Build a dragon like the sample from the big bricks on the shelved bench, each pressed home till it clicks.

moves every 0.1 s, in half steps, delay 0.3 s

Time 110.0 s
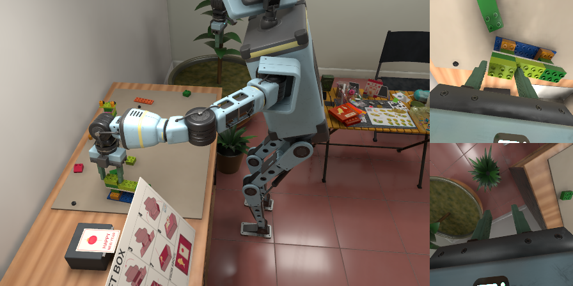C543 R506696649500600500462500407039e554661705 L409722437496599484598500480055e488665444

L505456535504500499500
L511470568506502499492
L512502588508502497500
L514534593508502497500
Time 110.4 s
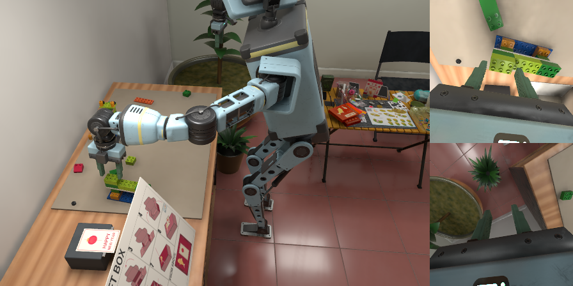C543 R506696649500600500462500407039e554661705 L409716438496599485598500480055e488664444

L515550595508502497500e495516505
L516552591508502497500e493514509
L515550585508502497500
L512548576510502497500
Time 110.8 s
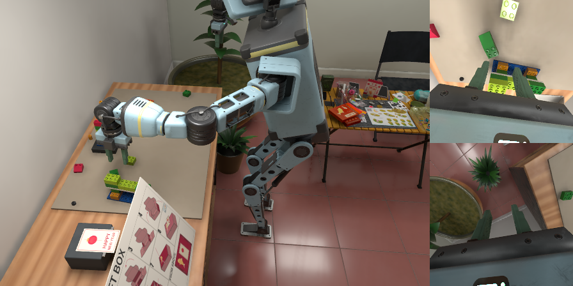C543 R506696649500600500462500407039e554661705 L412719457498600491598500478047e488665444

L507544551508502499500
L504538529506500499500
L503522510504500499500
hold
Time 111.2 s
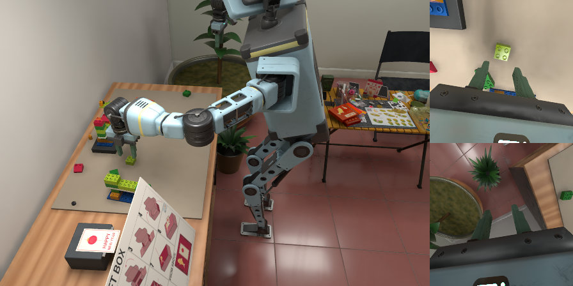C543 R506696649500600500462500407039e554661705 L415729475500600497597500477047e486668447

hold
hold
hold
L498508500
L498516502
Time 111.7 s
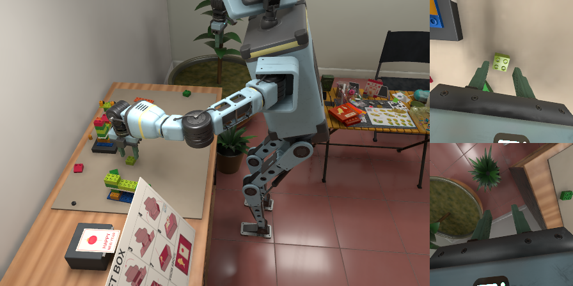C543 R506696649500600500462500407039e554661705 L415733477500600499597500476047e486671447

L498524502
L500526500
L500522500
L500516500
L500510500
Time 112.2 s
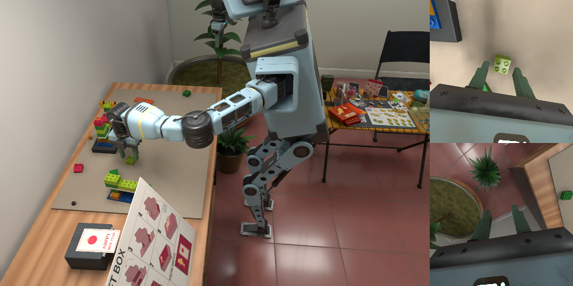C543 R506696649500600500462500407039e554661705 L415737477500600499597500476047e485673448

L500506500
hold
hold
L500500500500500500473
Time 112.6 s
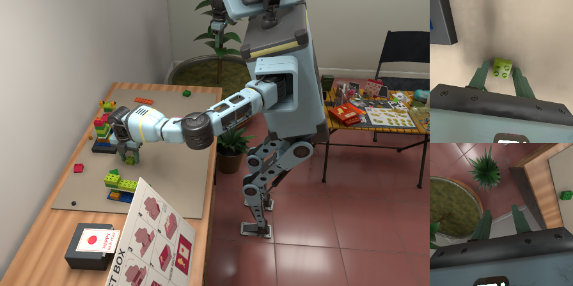C543 R506696649500600500462500407039e554661705 L415740477500600499597500476047e485674449

hold
hold
hold
L500498498
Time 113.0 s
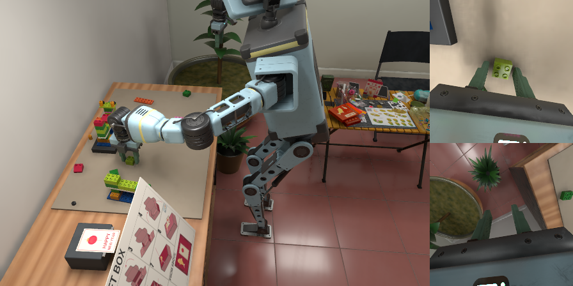C543 R506696649500600500462500407039e554661705 L415740477500600499597500476042e485674449

L503482494
L508462485
L519454462500498500500e525474467
L531454438
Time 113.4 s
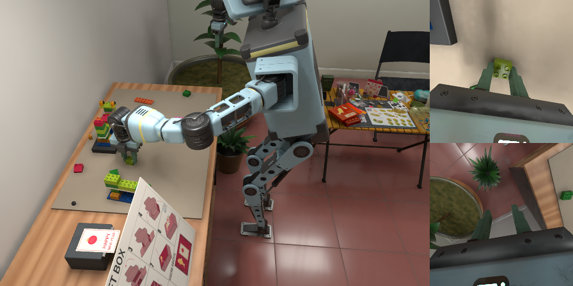C543 R506696649500600500462500407039e554661705 L415740477500600499597500476030e485674449

L539458422
L541462419
L541466417500498500500
L541466417
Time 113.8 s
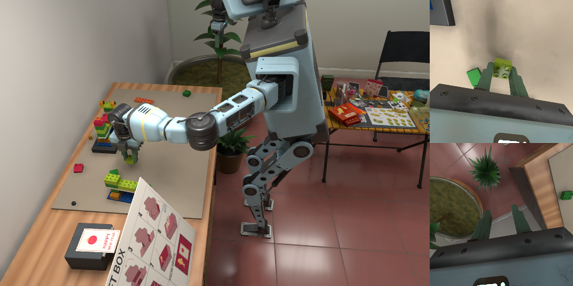C543 R506696649500600500462500407039e554661705 L419731469500600499597500477030e490669442

L543466417
L541466419500498500500
L538470424
L533478432
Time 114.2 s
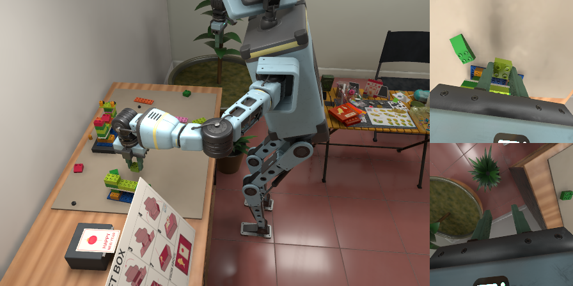C543 R506696649500600500462500407039e554661705 L428723451500600499598500478030e502667431

L525494451
L514508470498498500500
L506510487
hold
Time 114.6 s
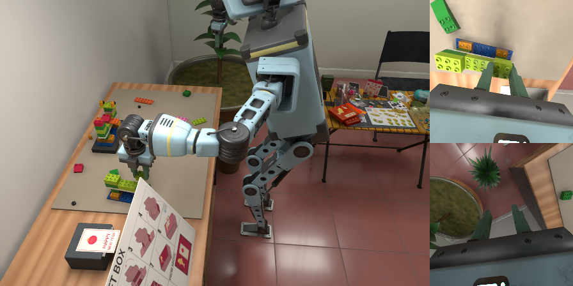C543 R506696649500600500462500407039e554661705 L436717435500600500598500479030e513665425

L500502500
hold
hold
hold
L500506500502500498500
